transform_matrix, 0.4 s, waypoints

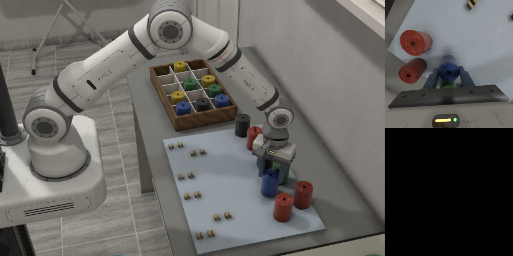R 637 -126 856, 0 0 -100, -74 68 0, 49. Base. Camera 178 -1071 1804, 19 78 -60, 97 -24 -1
matrix: -0.677 -0.736 0.001 0.637 -0.736 0.677 0.000 -0.126 -0.001 -0.001 -1.000 0.856; gripper: 0.049
base: 0.000 0.000 0.000

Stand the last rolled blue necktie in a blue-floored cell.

matrix: -0.677 -0.736 0.004 0.635 -0.736 0.677 -0.001 -0.116 -0.002 -0.003 -1.000 0.936; gripper: 0.046
